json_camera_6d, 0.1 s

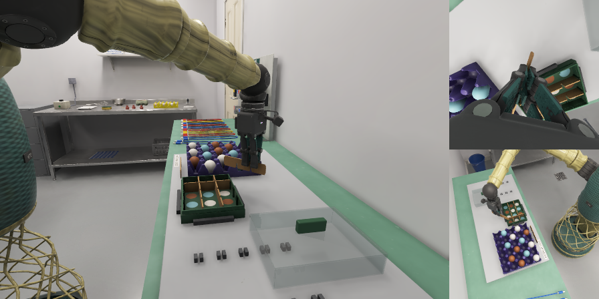R 78 34 692, 0 95 30, -58 25 -78, 2. Base. Camera 355, 0 -95 -30
{"arm": {"position": [0.078, 0.034, 0.692], "rotation": [0.814, 0.170, -0.555, -0.581, 0.246, -0.776], "gripper": 0.002}, "base": [0.000, 0.000, 0.000]}

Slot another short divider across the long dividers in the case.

{"arm": {"position": [0.034, 0.041, 0.675], "rotation": [0.958, 0.090, -0.272, -0.287, 0.286, -0.914], "gripper": 0.000}, "base": [0.000, 0.000, 0.000]}
